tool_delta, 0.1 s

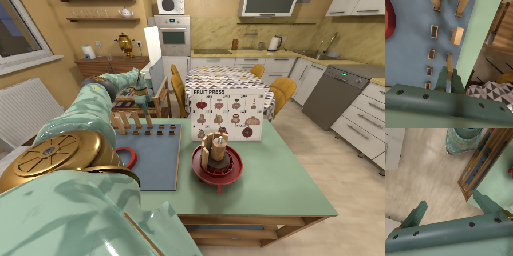R 413 184 -91, 0 100 0, -65 0 76, 110. L -282 430 666, 0 100 0, 1 0 100, 11. Base. Head 50 40. Camera 563, 0 64 77, 100 0 0

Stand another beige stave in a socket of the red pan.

R500500500 L486491475501500505489 B500500500
